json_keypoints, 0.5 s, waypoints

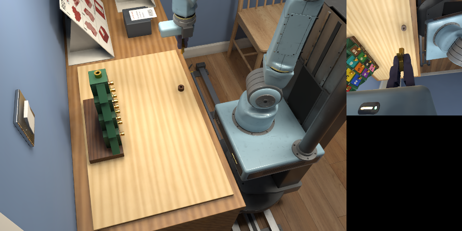R 317 -138 1032, 0 0 -100, -100 0 0, 7. Camera 552 618 1678, -16 -59 -79, -97 25 0
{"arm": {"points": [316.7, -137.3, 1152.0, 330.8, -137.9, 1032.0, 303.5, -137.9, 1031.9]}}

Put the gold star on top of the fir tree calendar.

{"arm": {"points": [367.0, -119.2, 1241.6, 377.1, -119.6, 1121.7, 356.9, -119.5, 1121.6]}}
